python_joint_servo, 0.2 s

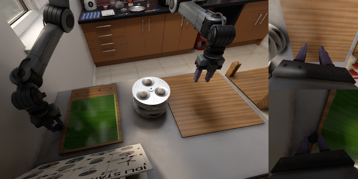R joints 6 16 23 59 -33 -68 -17, 401 -472 47, 0 0 -100, -40 92 0, 32. L joints -10 -1 3 102 -17 -91 1, 370 238 151, 0 0 -100, 24 97 0, 42. Torso joints 719. Base. Camera 755 -148 587, -67 10 -74, 20 98 -5
right.servo_j([0.113, 0.274, 0.395, 1.027, -0.582, -1.183, -0.300])
right.gripper.move(0.032)
left.servo_j([-0.178, -0.011, 0.045, 1.773, -0.304, -1.596, 0.017])
left.gripper.move(0.042)
torso.move(0.719)
base.move(0.000, 0.000, 0.000)

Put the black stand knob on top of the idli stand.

right.servo_j([0.008, 0.215, 0.430, 1.245, -0.721, -1.274, -0.305])
right.gripper.move(0.018)
